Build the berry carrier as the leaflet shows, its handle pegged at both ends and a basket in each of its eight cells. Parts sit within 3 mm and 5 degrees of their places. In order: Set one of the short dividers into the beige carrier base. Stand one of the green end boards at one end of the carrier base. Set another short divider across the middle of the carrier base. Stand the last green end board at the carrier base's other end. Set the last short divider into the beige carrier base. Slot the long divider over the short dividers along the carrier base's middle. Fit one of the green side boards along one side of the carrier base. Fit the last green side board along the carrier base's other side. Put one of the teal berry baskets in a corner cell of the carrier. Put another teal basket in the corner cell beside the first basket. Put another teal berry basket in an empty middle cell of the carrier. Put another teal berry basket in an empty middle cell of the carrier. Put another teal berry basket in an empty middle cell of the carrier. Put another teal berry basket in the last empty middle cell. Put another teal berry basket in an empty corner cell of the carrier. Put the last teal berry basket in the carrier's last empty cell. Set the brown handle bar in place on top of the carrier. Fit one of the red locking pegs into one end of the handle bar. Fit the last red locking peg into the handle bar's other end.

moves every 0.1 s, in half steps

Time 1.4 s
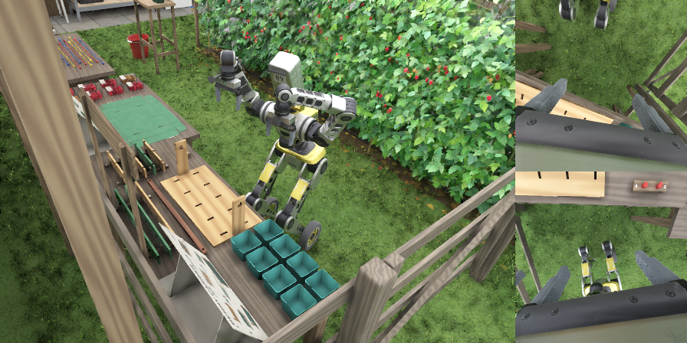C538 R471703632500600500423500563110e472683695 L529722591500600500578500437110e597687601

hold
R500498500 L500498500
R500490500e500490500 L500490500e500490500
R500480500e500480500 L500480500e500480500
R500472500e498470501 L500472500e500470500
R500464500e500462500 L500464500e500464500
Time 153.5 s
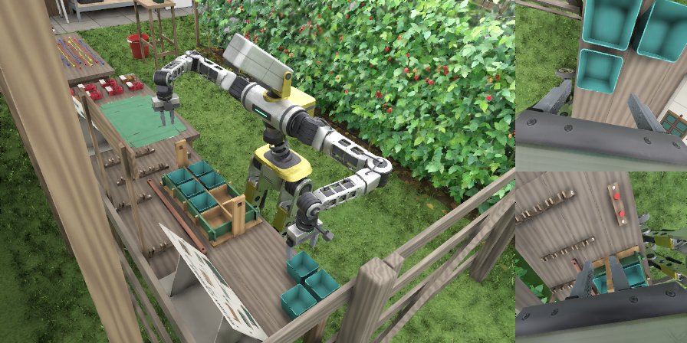C538 R405721615500600500589500545028e426674684 L544751458500600501418500442095e604690498

L510542490
L504522498
hold
hold
hold
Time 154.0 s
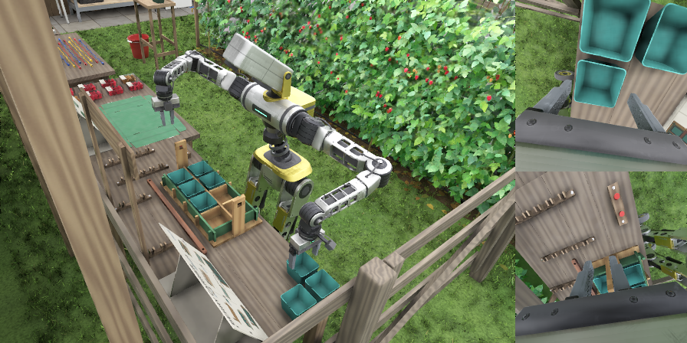C538 R405721615500600500589500545028e426674684 L545757457500600500418500442095e604691498

L502518505
L503534511501498498500
L502536508
L501530503
L500518500
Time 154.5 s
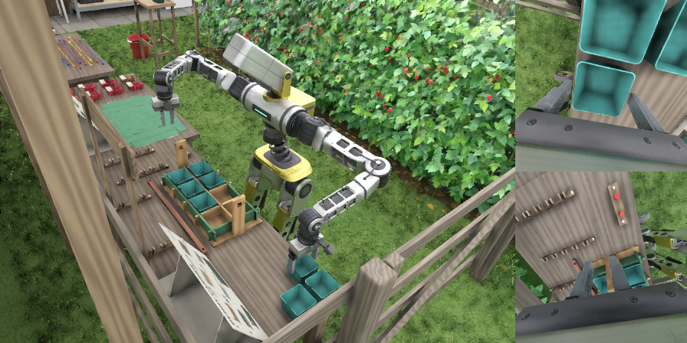C538 R405721615500600500589500545028e426674684 L546765459501600501419501442095e603690497

hold
hold
L501500498500500500497
L501500498500500500496
L500500500500500500497
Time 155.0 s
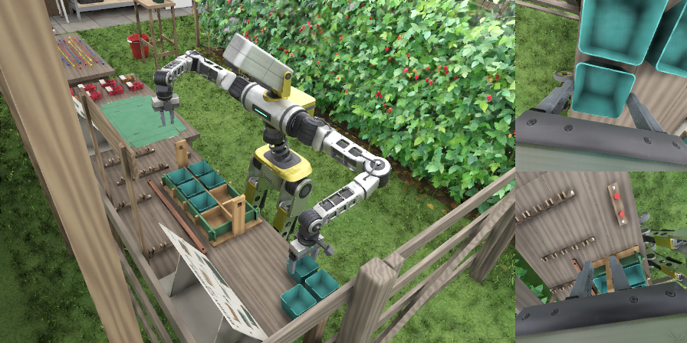C538 R405721615500600500589500545028e426674684 L546765458500600500419501442088e603690497

hold
L500500500500500500497
L500500500
L500500500500500500497
hold
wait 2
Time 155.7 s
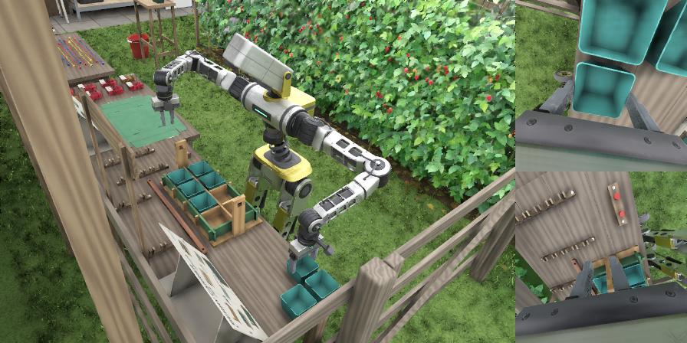C538 R405721615500600500589500545028e426674684 L546765458500600500419501442084e603690497

L501484503
L501468507
L496452523
L489440540
L476434558
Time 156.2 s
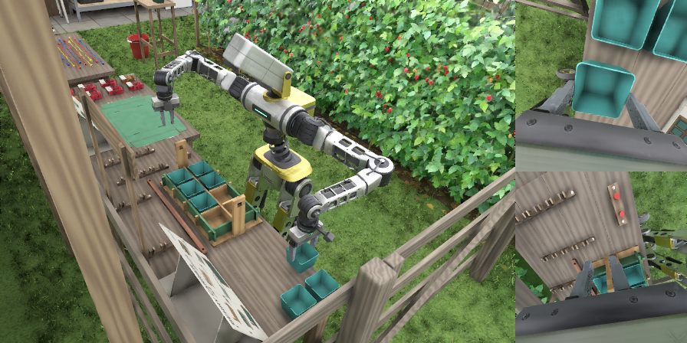C538 R405721615500600500589500545028e426674684 L544753465500600500419500442084e606691500

L463436569
L456440574
L452444576
L449450577
L447454578
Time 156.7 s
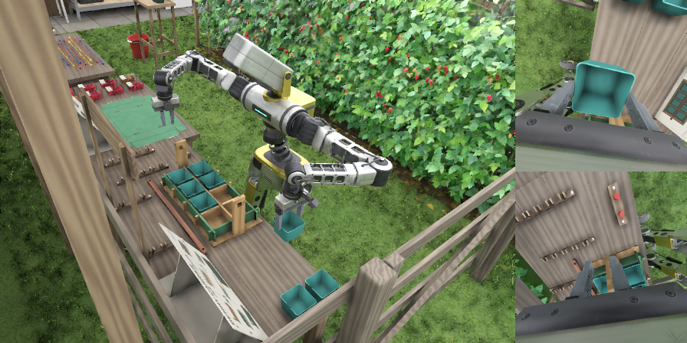C538 R405721615500600500589500545028e426674684 L532737486500600500419500442084e604689497

L444458579
L441462579
L438464580e430454458
L437466579502498501500
L435470578
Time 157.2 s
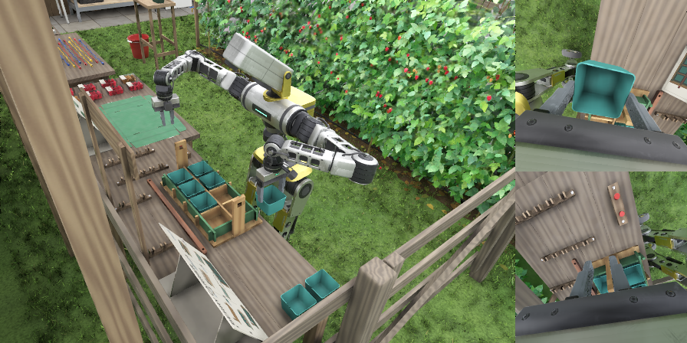C538 R405721615500600500589500546028e426673684 L515727508501600500419500441084e586678486

L433476582
L431480581e386440481
L430486580e382442493
L428492579e378450504
L426498578
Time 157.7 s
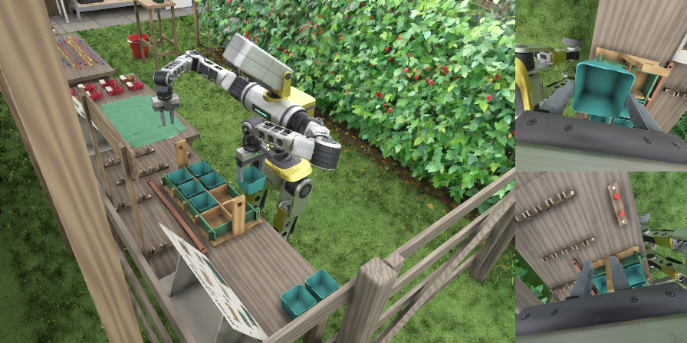C538 R405721615500600500589500545028e426674684 L497723530501600500419500441084e554663482

L424510574
L421522570
L424542560
L428558549e403516533
L438572532e422528527
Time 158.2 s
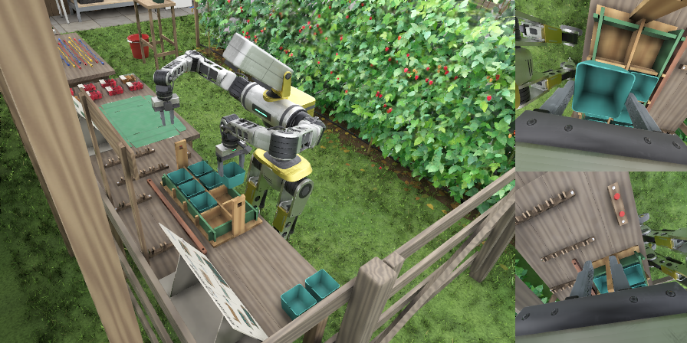C538 R405721615500600500589500545028e426673684 L477733547501600500419501441084e522661490

L451580514e444538517
L468568500
L481546496
L492522498
hold
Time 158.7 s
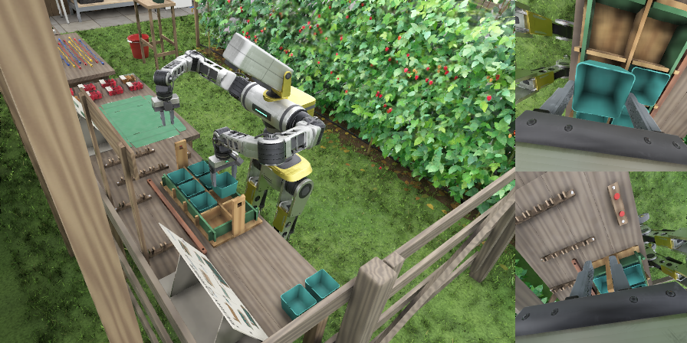C538 R405721615500600500589500546028e426673684 L472746547500600500419501441084e514669493

hold
L498514499
L498530499499498502500
L500542500
L500548500
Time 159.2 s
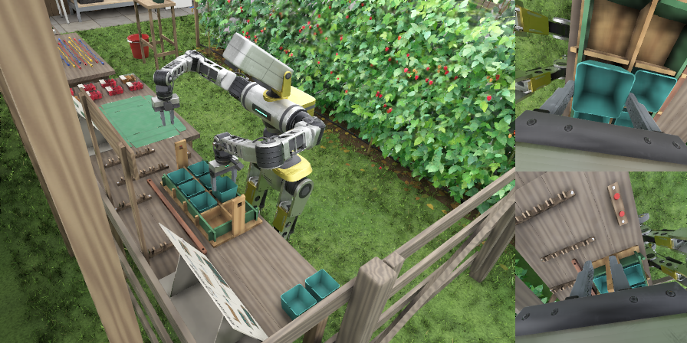C538 R405721615500600500589500545028e426673684 L471753547500600500420500440084e512672493

L500546500
L500540500
L500530500
L500522500e493506505
hold
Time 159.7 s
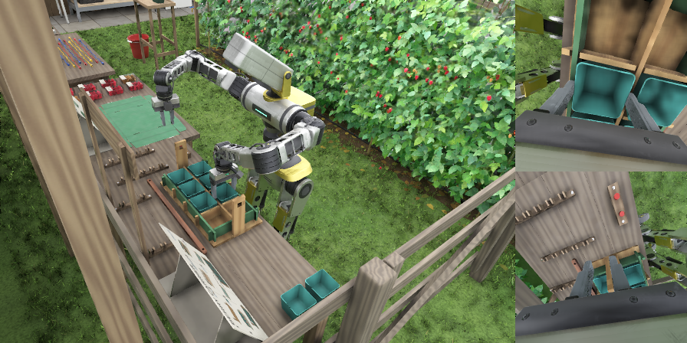C538 R405721615500600500589500545028e426673684 L471762547500600500420500440084e510678494

L500502500
hold
hold
L500500500500500500505
hold
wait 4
